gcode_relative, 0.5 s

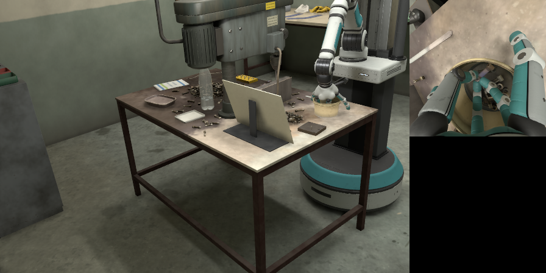R 462 125 27, -39 -16 -91, 90 14 -41, 6, tips 0 -11 146, 89 -29 145, 6 9 146, -7 8 146, -89 -29 145. Base. Camera 1956 1125 728, -54 -73 -42, -77 63 -9

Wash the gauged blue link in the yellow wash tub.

G91 G1 X0.8 Y-2.8 Z-0.1 A-0.9 B0.6 C3.8 S0.0
